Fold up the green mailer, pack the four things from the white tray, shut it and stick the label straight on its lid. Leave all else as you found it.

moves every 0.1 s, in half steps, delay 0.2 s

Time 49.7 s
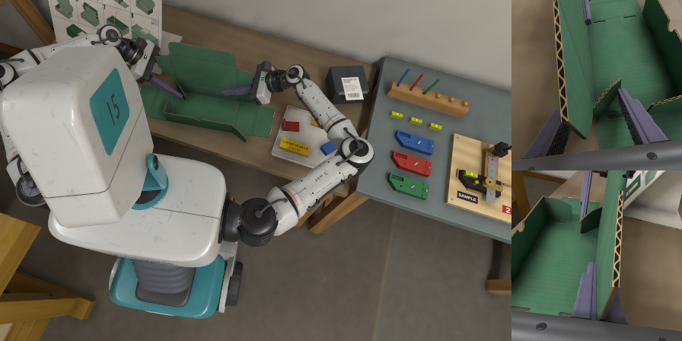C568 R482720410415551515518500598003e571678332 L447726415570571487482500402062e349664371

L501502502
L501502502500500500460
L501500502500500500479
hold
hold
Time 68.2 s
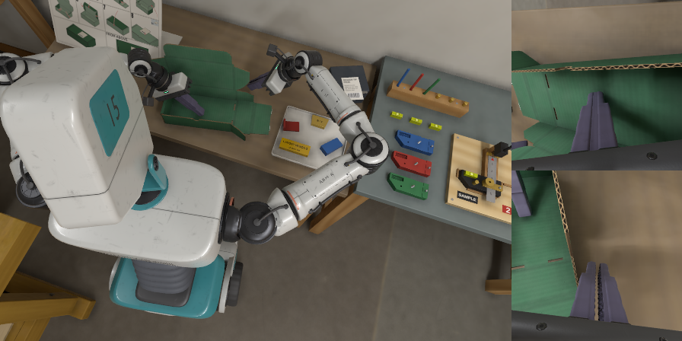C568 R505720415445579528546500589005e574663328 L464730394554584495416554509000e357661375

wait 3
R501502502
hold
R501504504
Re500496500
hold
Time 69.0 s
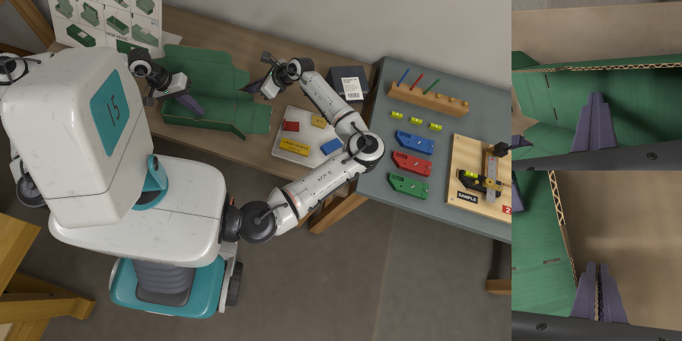C568 R502726416446579529547500588005e573666330 L464730394554584495416554509000e357661375

hold
hold
R500502487502492506540
R497502472506484513540
R489502466507476515540
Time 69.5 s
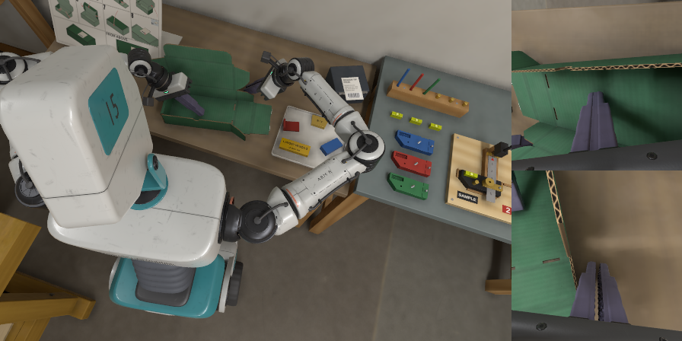C568 R502726416446579529547500588005e572665330 L464730394554584495416554509000e357661375

R475502470505472515540
R454502484501470510540
R435502496499470503536
R434502505500472500500
R448502507500478500500e465498547
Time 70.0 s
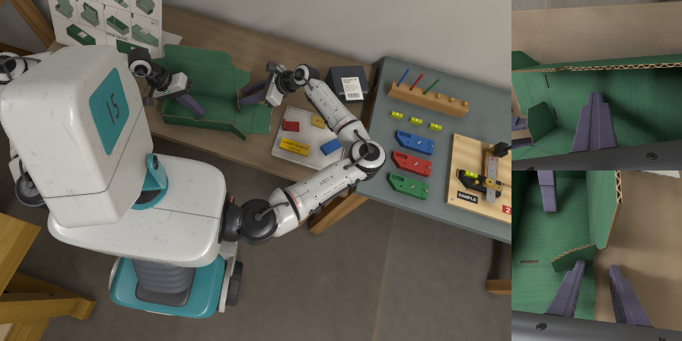C568 R497726409432571519526500596045e574671328 L464730394554584495416554509000e357661375

R472502505
R491502503500498500500
R501502502
R501502502500500500460
R501502504498500501460
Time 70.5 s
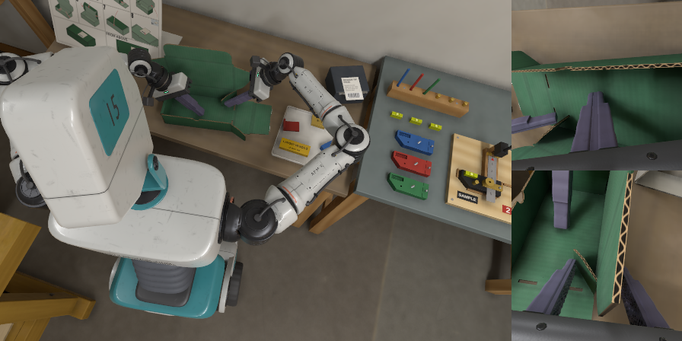C568 R486726409430571508510500599062e567671338 L464730394554584495416554509000e357661375

R501502504498500501460
R501504502500500500462
hold
hold
hold
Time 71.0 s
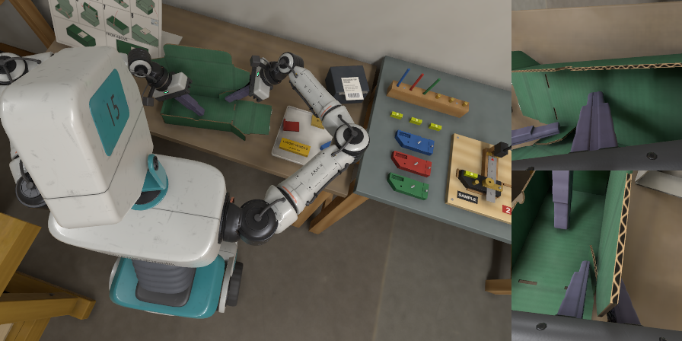C568 R486726409430571507510500599022e567671338 L464730394554584495416554509000e357661375

R503502503
hold
R501502504
R501502504500502500516
R501502502
R502500499500500500500
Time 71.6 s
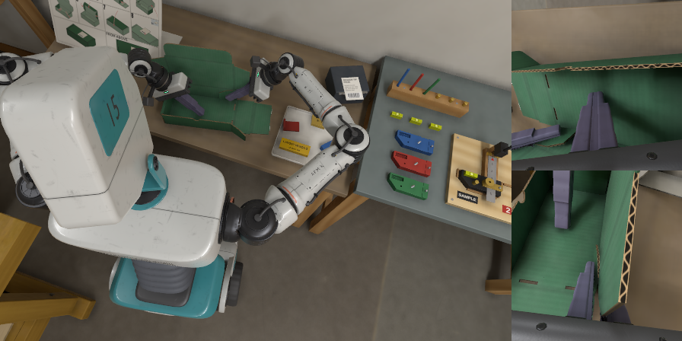C568 R486726409430571507510500599009e567671338 L464730394554584495416554509000e357661375

R506494492
R511484488
R524468490
R538452494
R552444493
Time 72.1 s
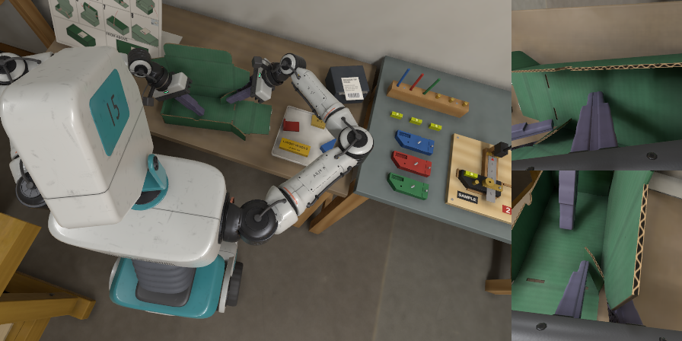C568 R488723407430571507510500599025e568670336 L464730394554584495416554509000e357661375

R564444489498500501483
R563458468
R551474445
R527492423
R504506410e535500421
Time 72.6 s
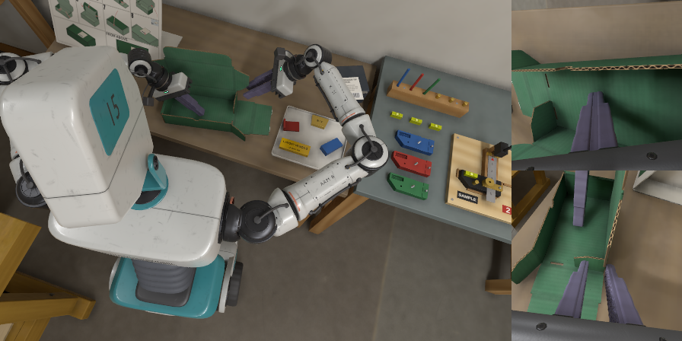C568 R503709401430571508511500599015e574666327 L464730394554584495417554509000e357661375

R494512407e529502423
R492512408e524504420
R492512408
R489518411
R482542434
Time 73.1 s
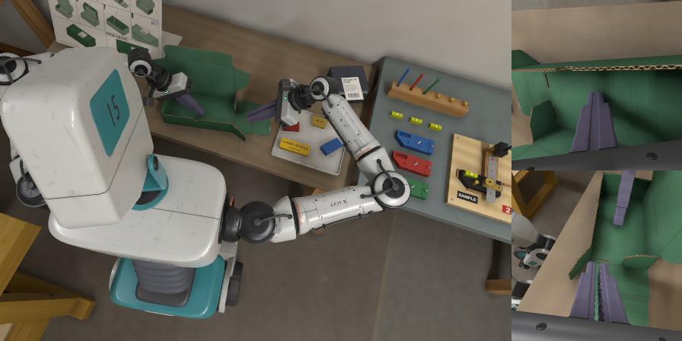C568 R504711375430571508511500599005e583667305 L464730394554584495417554510000e357661375

R473566465498498501540
R477568506498498501540
R484554539500498500540
R489530561500500500540
R486510566500500500540
